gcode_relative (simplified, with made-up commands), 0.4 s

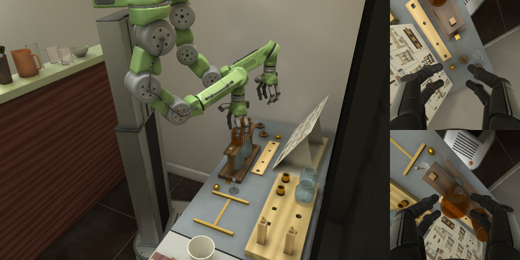R 341 35 193, 0 0 -100, -47 88 0, 60, tips 18 -38 146, 18 38 146, -18 38 146, -18 -38 146. L 477 292 232, 0 0 -100, -64 77 0, 46, tips 18 31 146, 18 -31 146, -18 -31 146, -18 31 146. Base. Camera 410 -1109 878, -20 84 -51, 98 19 -6

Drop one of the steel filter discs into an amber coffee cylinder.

T1 G91 G1 X9.2 Y-34.1 Z27.6 A0.0 B0.0 C0.0 S60.3
T2 G91 G1 X-24.0 Y-82.4 Z-4.4 A0.1 B0.0 C-13.8 S34.7
T2 M100 (thumb) 0.0 -3.5 0.1
T2 M100 (index) 0.0 4.0 0.1
T2 M100 (middle) 0.0 4.2 0.1
T2 M100 (ring) 0.0 -4.0 0.1
